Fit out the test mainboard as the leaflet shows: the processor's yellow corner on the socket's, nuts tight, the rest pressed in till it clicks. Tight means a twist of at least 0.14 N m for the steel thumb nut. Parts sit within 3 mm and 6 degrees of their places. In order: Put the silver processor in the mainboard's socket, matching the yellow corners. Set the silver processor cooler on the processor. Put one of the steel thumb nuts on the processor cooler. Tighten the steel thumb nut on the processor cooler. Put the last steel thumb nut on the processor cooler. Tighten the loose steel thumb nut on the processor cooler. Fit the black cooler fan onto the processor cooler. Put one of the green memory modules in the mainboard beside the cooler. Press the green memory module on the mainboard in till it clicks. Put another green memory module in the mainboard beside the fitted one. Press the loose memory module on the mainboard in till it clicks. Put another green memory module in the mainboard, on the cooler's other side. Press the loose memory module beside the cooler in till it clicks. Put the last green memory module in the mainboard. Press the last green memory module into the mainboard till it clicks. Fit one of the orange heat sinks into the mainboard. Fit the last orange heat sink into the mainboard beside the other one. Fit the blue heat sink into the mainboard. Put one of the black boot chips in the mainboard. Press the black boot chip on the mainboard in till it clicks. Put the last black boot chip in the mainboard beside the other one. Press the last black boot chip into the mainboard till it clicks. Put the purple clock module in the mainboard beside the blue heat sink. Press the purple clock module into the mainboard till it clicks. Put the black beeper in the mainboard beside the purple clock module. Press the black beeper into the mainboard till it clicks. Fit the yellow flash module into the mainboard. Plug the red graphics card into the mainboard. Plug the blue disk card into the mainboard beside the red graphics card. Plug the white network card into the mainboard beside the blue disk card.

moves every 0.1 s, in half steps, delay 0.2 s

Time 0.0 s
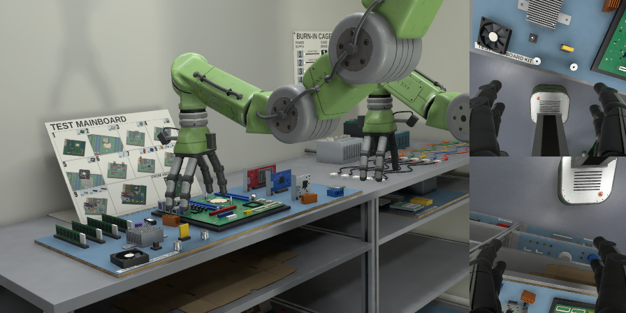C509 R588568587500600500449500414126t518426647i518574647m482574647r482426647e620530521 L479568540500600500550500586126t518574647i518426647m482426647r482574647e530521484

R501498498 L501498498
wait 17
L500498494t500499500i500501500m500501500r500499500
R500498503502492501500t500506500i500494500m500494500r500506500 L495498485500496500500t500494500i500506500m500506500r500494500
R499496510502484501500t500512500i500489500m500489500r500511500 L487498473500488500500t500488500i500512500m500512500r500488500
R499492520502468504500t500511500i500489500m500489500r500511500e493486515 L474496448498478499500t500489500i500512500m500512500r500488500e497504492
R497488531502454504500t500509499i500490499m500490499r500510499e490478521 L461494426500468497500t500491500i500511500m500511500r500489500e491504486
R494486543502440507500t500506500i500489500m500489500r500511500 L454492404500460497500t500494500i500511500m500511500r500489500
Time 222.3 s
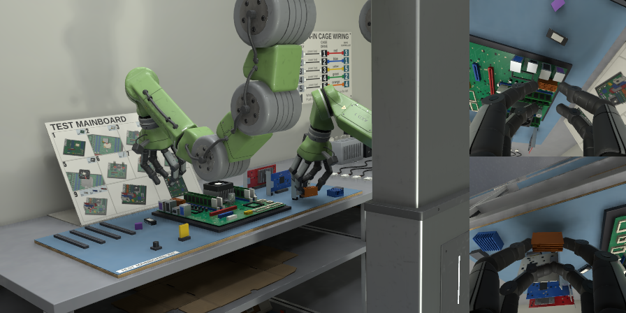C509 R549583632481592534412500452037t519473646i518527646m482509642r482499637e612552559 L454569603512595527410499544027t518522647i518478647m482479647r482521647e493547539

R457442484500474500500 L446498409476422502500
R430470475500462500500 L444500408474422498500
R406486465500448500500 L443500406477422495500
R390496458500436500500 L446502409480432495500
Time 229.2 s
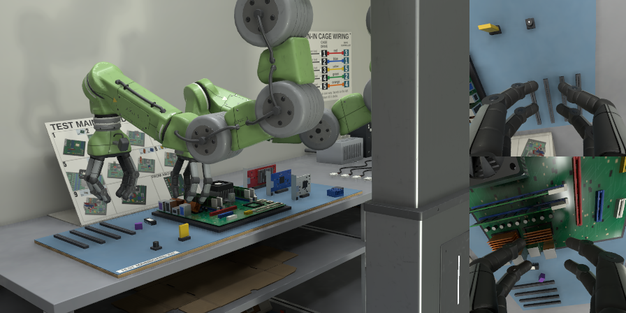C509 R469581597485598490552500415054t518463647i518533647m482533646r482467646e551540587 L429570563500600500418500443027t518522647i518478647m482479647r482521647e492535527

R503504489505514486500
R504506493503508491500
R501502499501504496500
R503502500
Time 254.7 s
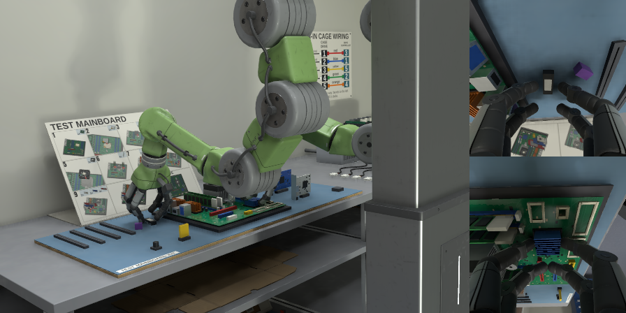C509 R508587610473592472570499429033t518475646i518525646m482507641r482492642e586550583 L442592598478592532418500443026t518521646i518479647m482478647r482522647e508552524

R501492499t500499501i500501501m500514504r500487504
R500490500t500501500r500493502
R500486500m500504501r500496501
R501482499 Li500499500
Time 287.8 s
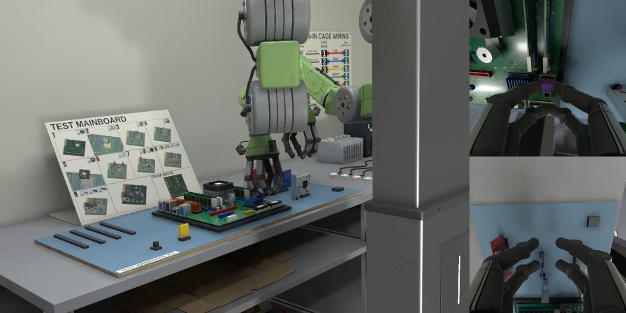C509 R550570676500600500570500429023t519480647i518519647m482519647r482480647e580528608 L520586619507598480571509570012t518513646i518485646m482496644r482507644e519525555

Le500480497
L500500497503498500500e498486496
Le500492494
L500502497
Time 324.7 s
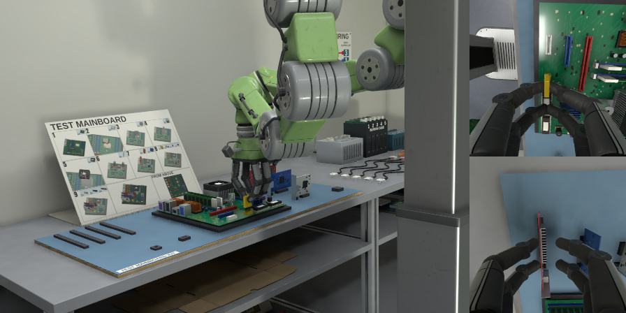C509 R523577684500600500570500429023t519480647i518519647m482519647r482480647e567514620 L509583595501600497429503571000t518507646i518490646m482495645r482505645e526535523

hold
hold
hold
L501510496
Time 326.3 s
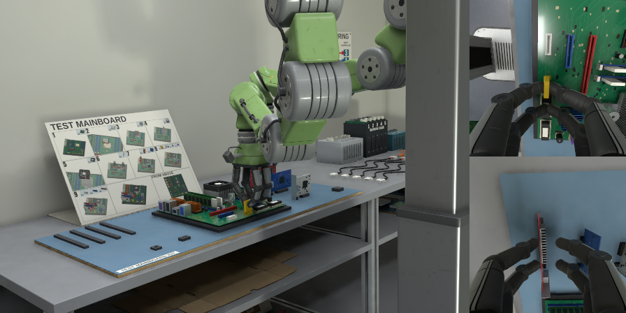C509 R523578685500600500570500429023t519480647i518519647m482519647r482480647e566514621 L509586595500600497429502570000t518506645i518490645m482495645r482505645e527537523

R500518497 L501488496t500501500i500499500m500499500r500501500
R501508496 L503484497t500501499i500499499m500498499r500501499
L503480497t500504500i500496500m500494500r500506500
R501500496 L500476497t500506500i500495500m500494500r500507500
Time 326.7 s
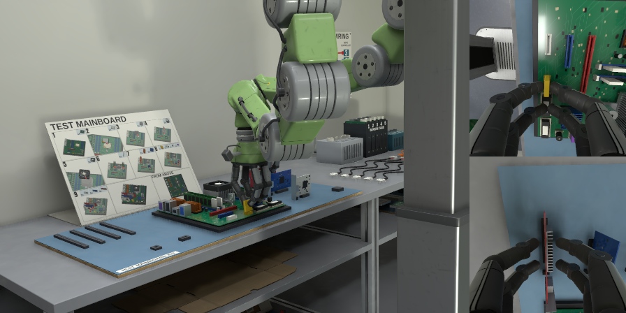C509 R521583686500600500571500429023t519480647i518519647m482519647r482480647e565514622 L509584595502600497429503570005t518509646i518488646m482493646r482507646e526536523

L500478497i500496501m500494501r500506501
L499482499t500503501i500499501r500504501
Li500501501
L500494497
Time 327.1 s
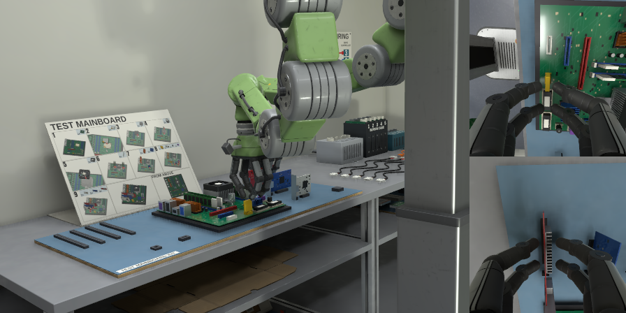C509 R521584685500600500571500429023t519480647i518519647m482519647r482480647e565514622 L509580595501600497429503570015t518515646i518484646m482487646r482513646e526534524

Li500501500m500499501
hold
hold
hold
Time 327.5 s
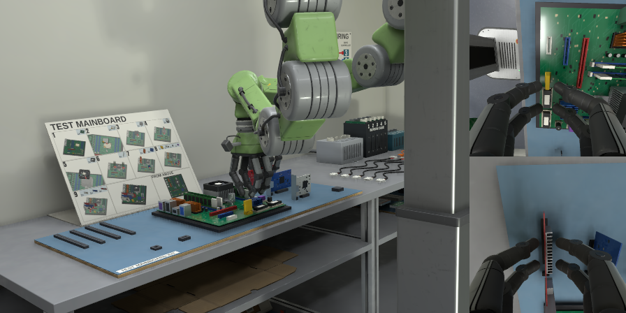C509 R521584686500600500571500429023t519480647i518519647m482519647r482480647e565515622 L509579595502600497429503570015t518516647i518484647m482485647r482515646e526533524

Rt500506500i500495500m500495500r500505500
hold
Rt500506500i500495500m500495500r500505500
Rt500506500i500495500m500494500r500505500
Rt500506500i500495500m500494500r500505500
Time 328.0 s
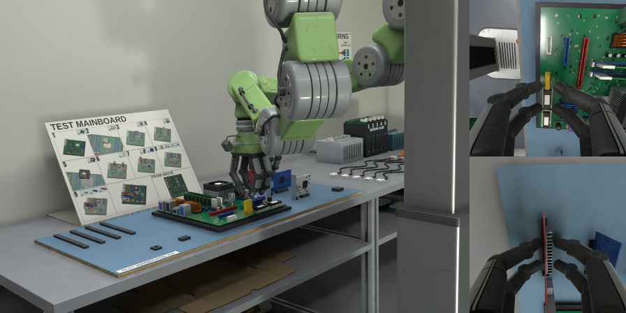C509 R521584686500600500571500429014t519486647i518516647m482516647r482484647e565515622 L509579595502600497429503570015t518516647i518484647m482485647r482515646e526533524

Rt500506500i500495500m500494500r500505500
Rt500500499i500500499m500499499r500505500
Rt500504498i500497498m500496498r500502499
Rt500511495i500486494m500485493r500512494
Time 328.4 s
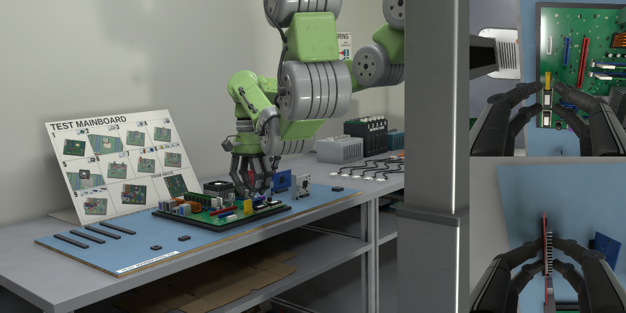C509 R521584686500600500571500429007t519489648i518513647m482512648r482488647e565514622 L509579595502600497429503570015t518516647i518484647m482485647r482515646e526533524

Rt500519491i500475488m500474487r500522488
Rt500522488i500469483m500468482r500528484
Ri500471484m500469483
L500492497
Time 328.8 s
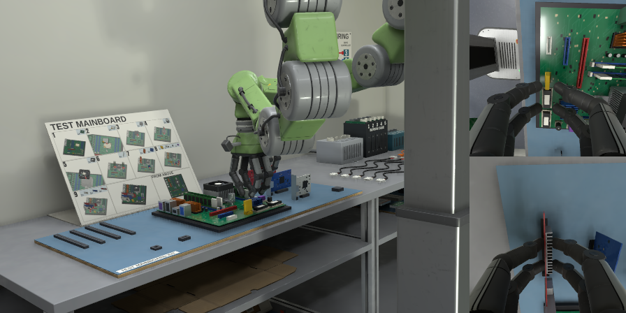C509 R521584686500600500571500429005t519490647i518511646m482511647r482490646e565515622 L509579595502600497429503570015t518516647i518484647m482485647r482515646e526533524

L500480497500498500500
R500494497 L490464487500494500500
R500492497 L474450472500488500500
R501486496e497498503 L449448454501480501500e492460473
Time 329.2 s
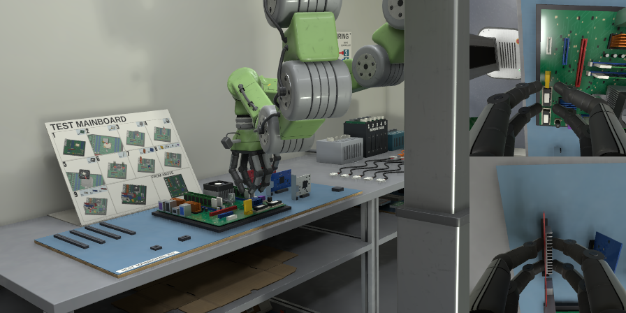C509 R521584686500600500571500429004t519491647i518511646m482511647r482490646e565515622 L509576595502600497428503570015t518516647i518484647m482485647r482515646e526532524

R501478496 L425458434501472501500
R500462494 L410474420500466500500
R500446489 L405488414500462500500
R492428473 L403496416500458503500
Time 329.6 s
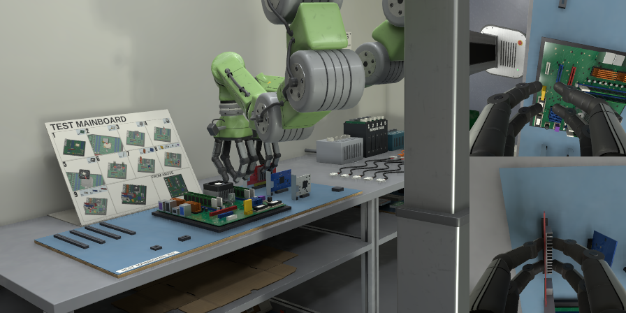C509 R521581686500600500571500429004t519491647i518511646m482510647r482490646e565514622 L497567585502600498418502557015t518516647i518484647m482485647r482515646e525526518

R483420448 L403500416500456503500
R474428420 L403500416499456501500
R467448396 L402498415499456501500
R463470382 L403500413500458503500
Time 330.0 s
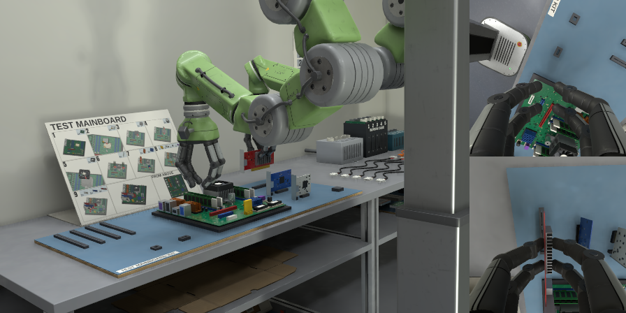C509 R519567679499600501571501429004t519491647i518511646m482510647r482490646e566513618 L477566568502600500405502531015t518516647i518484647m482485647r482515646e523526511

R460486379 L402500415500460503500
R460496379 L409500421499466504500
R460500379 L419500431497474503500
R462500378 L438500446497482503500
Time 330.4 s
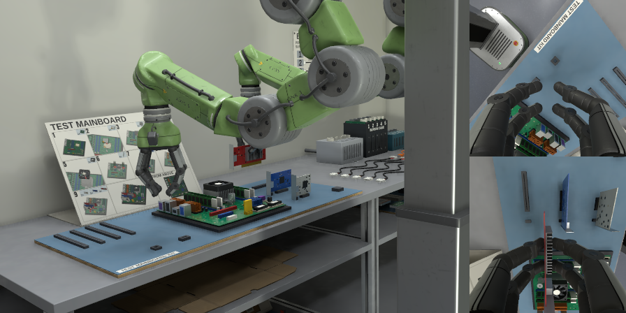C509 R511561655499600501571501429004t519491647i518511646m482510647r482490646e566517605 L457566551501600501400501502015t518516647i518484647m482485647r482515646e518526509

R462500378 L458502463500488503500
R462500378 L477504478
R462502381 L493506490
R462508381 L500504497499500501500
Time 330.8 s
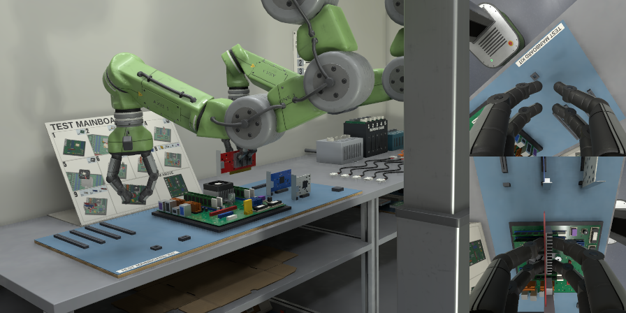C509 R503562631500600501571501429004t519491647i518511646m482510647r482490646e566520592 L445567541501600501400501490015t518516647i518484647m482485647r482515646e512526509

R463520382 L503502500
R469536396e493516461
R477550420
R485552449499502501500
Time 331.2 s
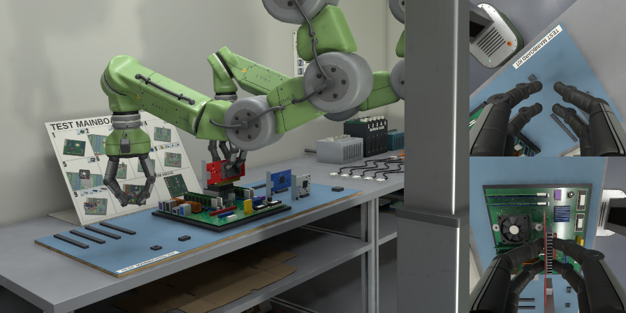C509 R495565606500600501571500429004t519491647i518511646m482510647r482490646e564523582 L445568541500600500400500490015t518516647i518484647m482485647r482515646e511527508

R494544475
R500530492
R503518500
R503508500
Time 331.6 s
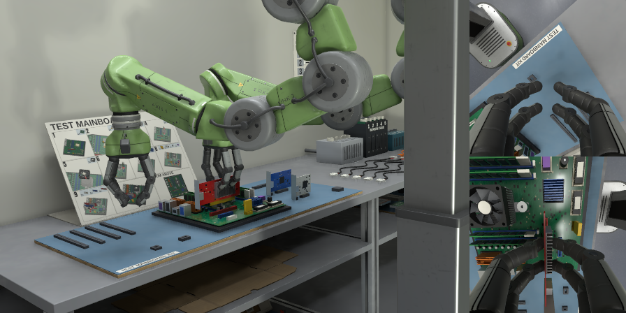C509 R491575597500600501570500429004t519491647i518511646m482510647r482490646e564528577 L445568541500600500400500490015t518516647i518484647m482485647r482515646e511527508

R503502500
hold
hold
hold
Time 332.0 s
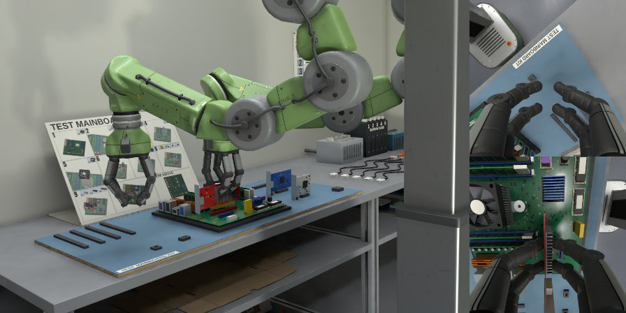C509 R491577597500600500570500429004t519491647i518511646m482510647r482490646e564530577 L445568541500600500400500490015t518516647i518484647m482485647r482515646e511527508

hold
R504498501 L504496501
hold
R504498501
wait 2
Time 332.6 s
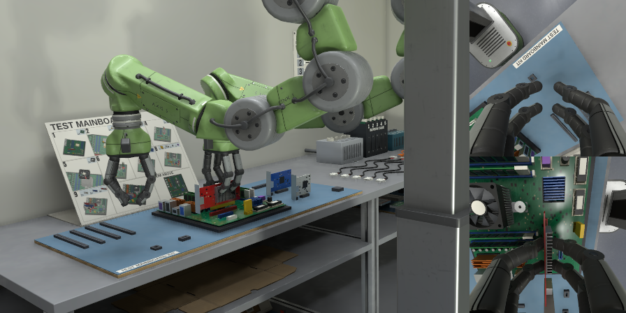C509 R491576597500600500570500429004t519491647i518511646m482510647r482490646e565530577 L445567541500600500400500490015t518516647i518484647m482485647r482515646e511527508

R503500500497498497500
R503500500494496494500
R501500501
R500500500
R501506499
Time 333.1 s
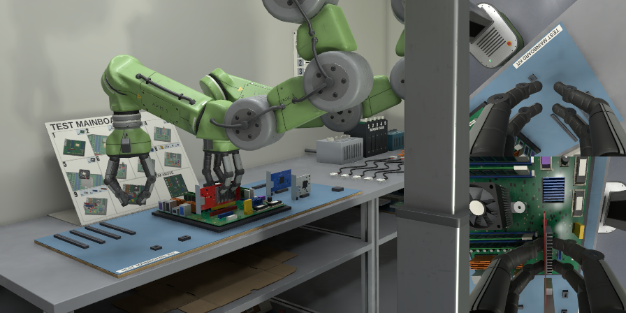C509 R492577597502600498571498430004t519491647i518511646m482510647r482490646e563529578 L445567541500600500400500490015t518516647i518484647m482485647r482515646e511527508

R504508498
R504510498
R503508500
R503506500
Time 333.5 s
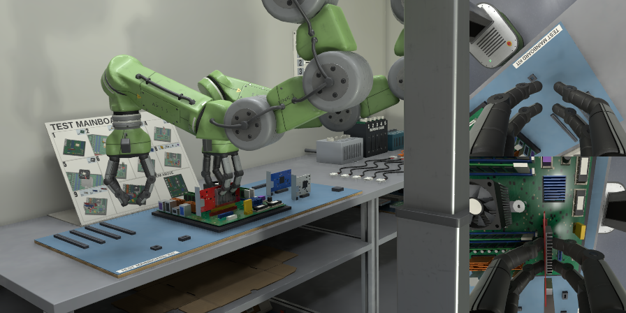C509 R491578597502600498571497430004t519491647i518511646m482510647r482490646e563529578 L445567541500600500400500490015t518516647i518484647m482485647r482515646e512527508

hold
hold
R503504500
R504508498
R507514498
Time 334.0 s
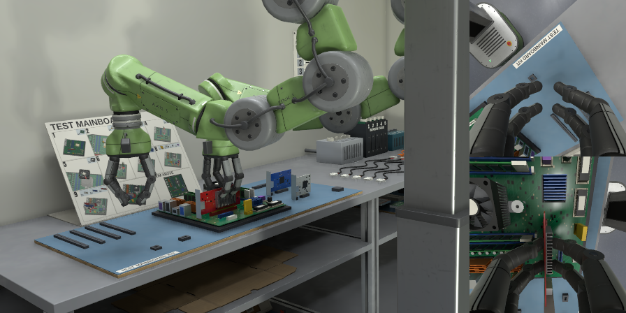C509 R491580597502600498571497430004t519491647i518511646m482510646r482490646e563530578 L445567541500600500400500490015t518516647i518484647m482485647r482515646e511527508

R507518498
R507522498
R508526500
hold
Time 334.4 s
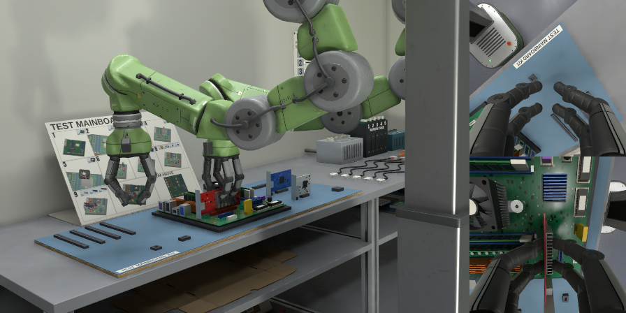C509 R491580597501600498571498430004t519491646i518511646m482510646r482490646e564530578 L445567541500600500400500490015t518516647i518484647m482485647r482515646e511527509

hold
hold
R506514500t500511495i500485493m500484493r500515493
R504504498t500499500i500499500m500499500r500501500
R503498500i500501500m500501500r500499500
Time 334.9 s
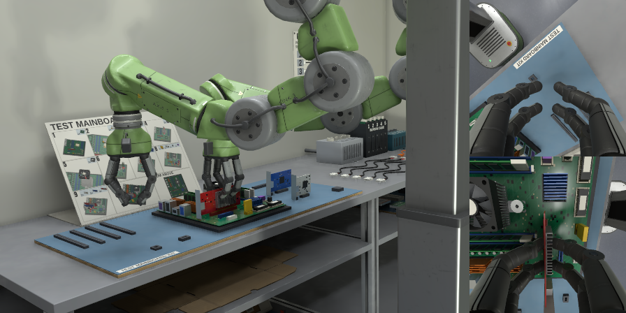C509 R491580597501600498571498430004t519491646i518511646m482510646r482490646e564530578 L445567541500600500400500490015t518516647i518484647m482485647r482515646e511527509

R503494500t500499500i500501500m500501500r500499500
R503488500t500498500i500501500m500501500r500499500
R503482500t500498500i500501500m500502500r500498500
R503472500t500495500i500504500m500504500r500495500
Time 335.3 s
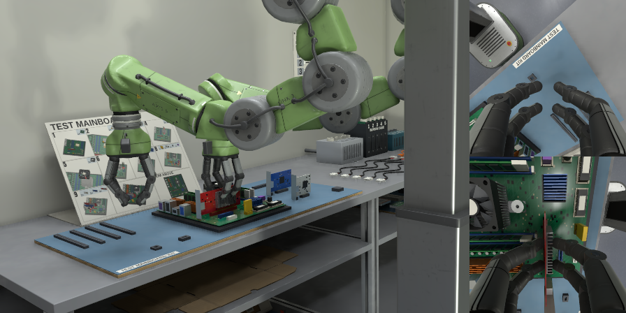C509 R491580597502600498571497430009t519489647i518514646m482513647r482488646e563530578 L445568541500600500400500490015t518516647i518484647m482485647r482515646e511527509

R504470498i500505500m500504499r500496500
R503470500i500503500m500502499
R503476500i500499500m500501500
Ri500499500
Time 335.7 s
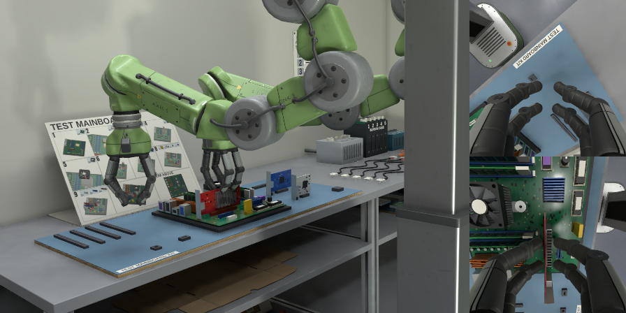C509 R491575597502600498571497430016t519484647i518517647m482516647r482484646e563528578 L445567541500600500400500490015t518516647i518484647m482485647r482515646e511527508

R503494500i500499500
hold
hold
R506494503t500501500m500499500
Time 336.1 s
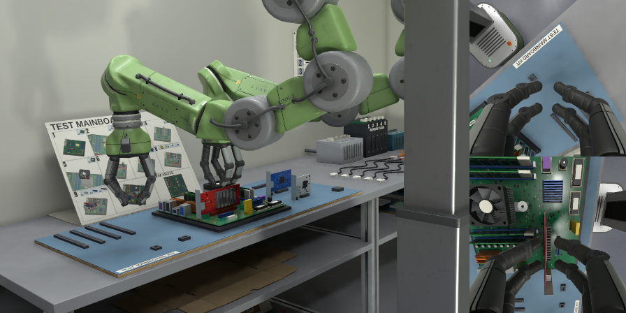C509 R491572597502600498571497430017t519484647i518517647m482517647r482484646e562526578 L445567541500600500400500490015t518516647i518484647m482485647r482515646e511527508

R510490510t500504498i500495498m500494498r500505498
R523490531t500501500i500498500m500498500r500501500
R537496552
R550498575i500501501
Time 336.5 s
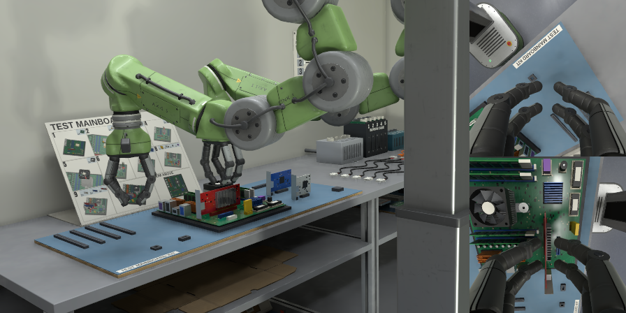C509 R492571598502600498571497430015t519485646i518516646m482516646r482484646e563526579 L445567541500600500400500490015t518516647i518484647m482485647r482515646e511527508

R560498591501500501500m500501500 L504498501
R567500598
R569500599503502500500
R567498600
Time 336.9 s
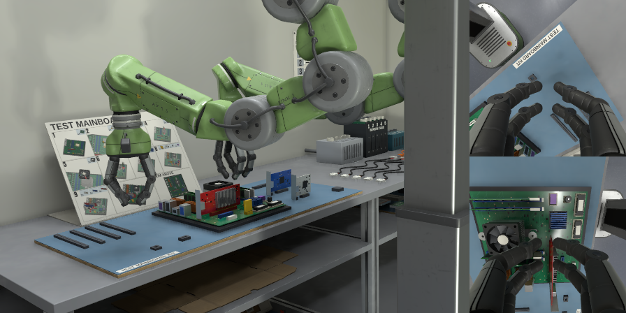C509 R501570612502600498571497430015t519485647i518515646m482515647r482485646e568526583 L445567541500600500400500490015t518516647i518484647m482485647r482515646e511527508

R567498600
R566498602503500500500
R566500602
R566504599504502501500
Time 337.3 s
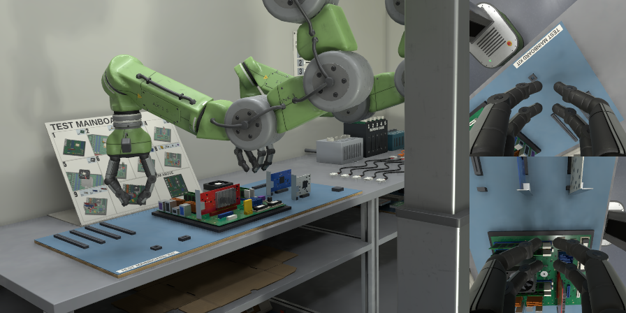C509 R515570633501600498571498429015t519485647i518515647m482515646r482485646e574525589 L445567541500600500400500490015t518516647i518484647m482485647r482515646e512527508

R564506595
R557512582
R547516567
R529522542
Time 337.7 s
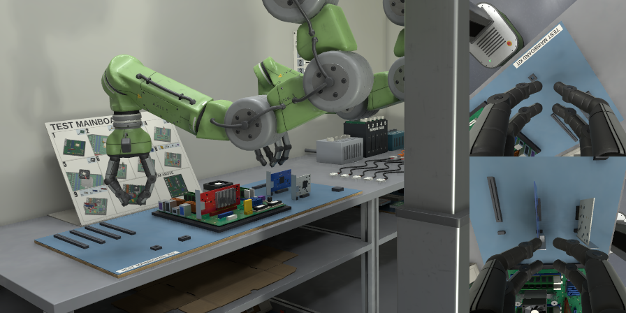C509 R528571654500600500570499429015t519485647i518515647m482515646r482485646e577524597 L445567541500600500400500490015t518516647i518484647m482485647r482515646e512527508

R516522521
R506518506
R503510500501500501500
hold
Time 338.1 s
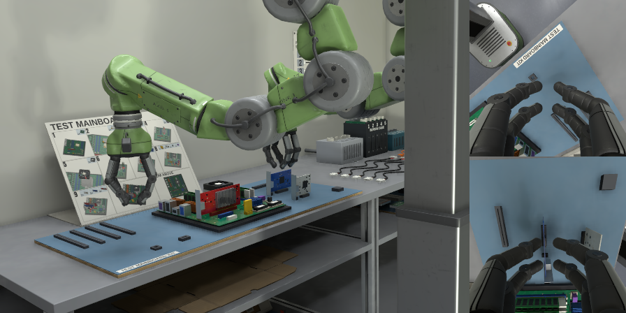C509 R534576664501600500570499429015t519485647i518515647m482515646r482485646e578525602 L445567541500600500400500490015t518516647i518484647m482485647r482515646e512527508

R501500499
hold
hold
hold
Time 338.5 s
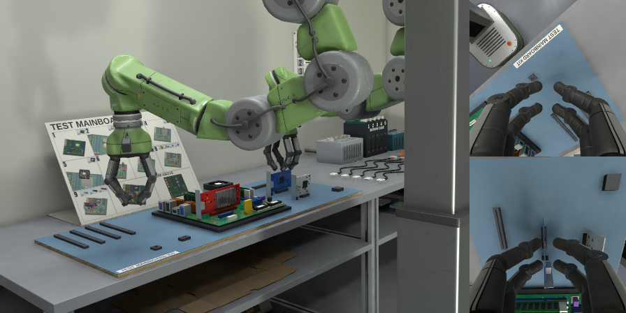C509 R535577665500600500570500429015t519485647i518515647m482515646r482485646e579526602 L445567541500600500400500490015t518516647i518484647m482485647r482515646e512527508

hold
hold
R501498496
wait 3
R497508503
R494518506500498500500
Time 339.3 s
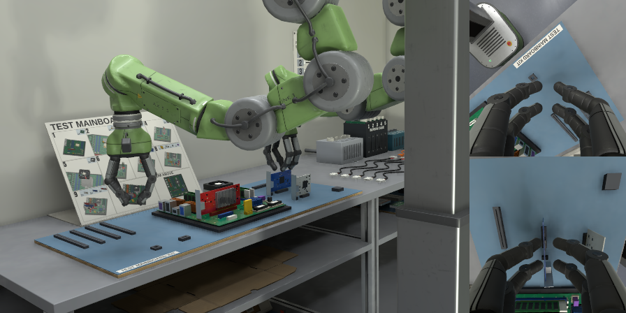C509 R534577664500600500570500429015t519485647i518515647m482515646r482485646e579526602 L445567541500600500400500490015t518516647i518484647m482485647r482515646e512527508

R496522504
R499522501
R501516499
R501508499
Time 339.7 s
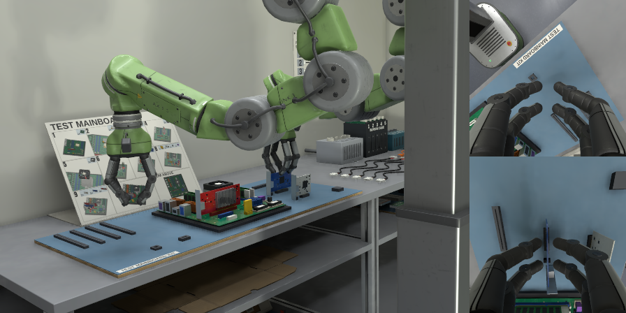C509 R533581665500600500571500429015t519485647i518515647m482515646r482485646e578527603 L445567541500600500400500490015t518516647i518484647m482485647r482515646e512527508

hold
hold
hold
Rt500505500i500495500m500495500r500504500
hold
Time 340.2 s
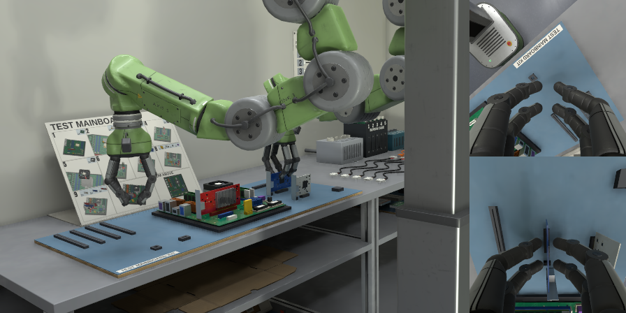C509 R533583665500600500571500429015t519485647i518515647m482515646r482485646e578528603 L445567541500600500400500490015t518516647i518484647m482485647r482515646e512527508

Rt500505500i500495500m500495500r500504500
Rt500505500i500495500m500495500r500504500
Rt500505500i500495500m500495500r500504500
Rt500505500i500495500m500495500r500504500
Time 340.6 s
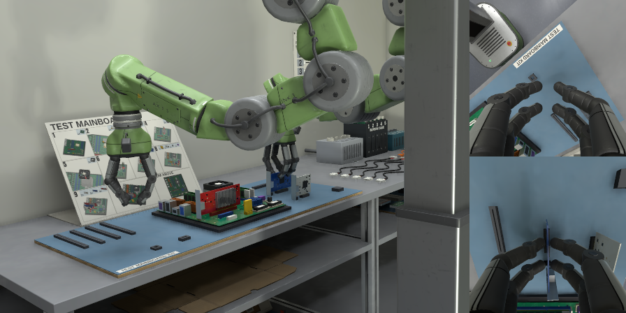C509 R533583665500600500571500429004t519490647i518511647m482511647r482489646e578528603 L445567541500600500400500490015t518516647i518484647m482485647r482515646e512527508

Rt500501500i500495500m500495500r500504500
Ri500500499m500500499r500504500
R501498499t500509495i500488494m500489494r500510495
R501494499t500517491i500478488m500479488r500520489
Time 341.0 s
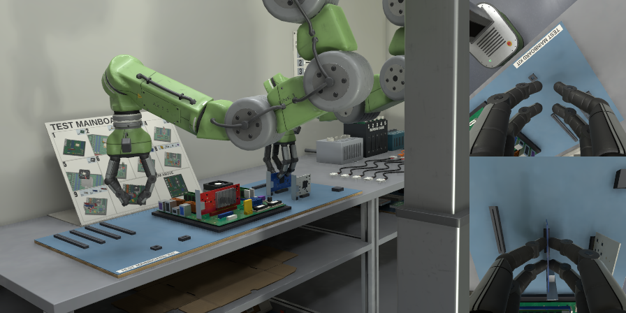C509 R533582665500600500571500429000t519492647i518507648m482507647r482492647e578528603 L445567541500600500400500490015t518516647i518484647m482485647r482515646e512527508

R501488499t500521488i500470482m500471483r500527483
R501478499i500471483r500526484
R501466496i500472483
R500446494m500473484
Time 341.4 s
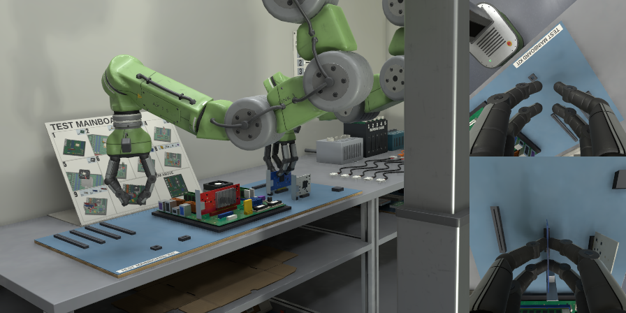C509 R533581665500600500571500429000t519495646i518506646m482506646r482494646e578527603 L445567541500600500400500490015t518516647i518484647m482485647r482515646e512527508

R493428482
R482412464
R469414437
R457432415
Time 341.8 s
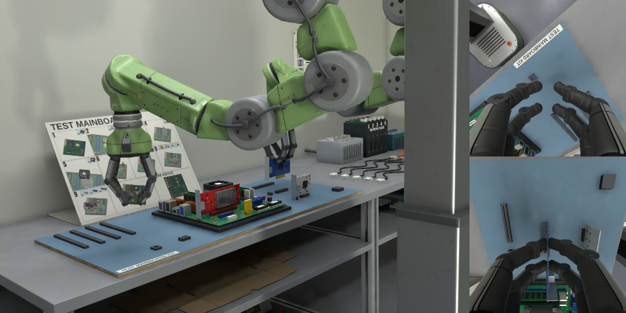C509 R532569663500600501571501429000t519495646i518506646m482505646r482494646e578524602 L445567541500600500400500490015t518516647i518484647m482485647r482515646e512527508

R448456398
R444476391
R441490388
R439498387
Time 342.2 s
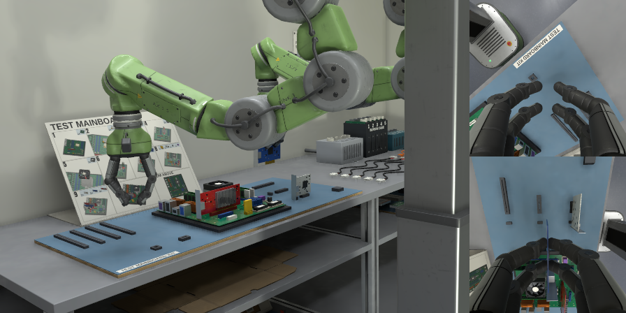C509 R523557646500600501571501429000t519495646i518506646m482505646r482494646e576518595 L445567541500600500400500490015t518516647i518484647m482485647r482515646e512527508

R442500387
R444500388
R444502388
R442504387
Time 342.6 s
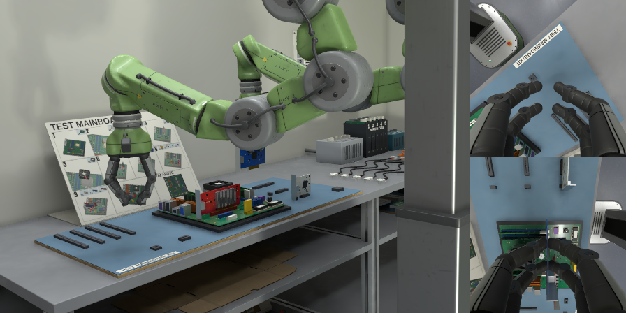C509 R511556623500600501571501429000t519495646i518506646m482505646r482494646e573519586 L445567541500600500400500490015t518516647i518484647m482485647r482515646e511527509

R444516391
R447532397
R456552413 Le501484499
R470564438499502501500
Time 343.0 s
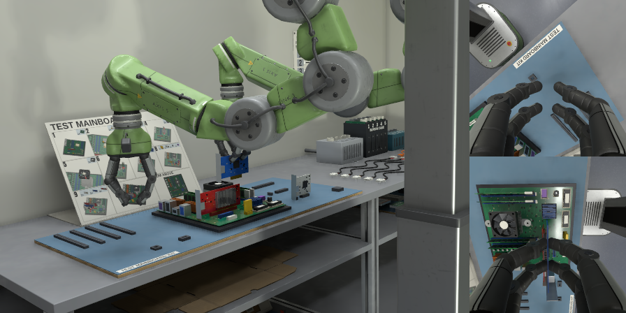C509 R498559600501600501571500429000t519495646i518506646m482505646r482494646e568521579 L445567541500600500400500490015t518516647i518484647m482485647r482515646e512527509

R484564465
R495552485
R501534496
R503520500
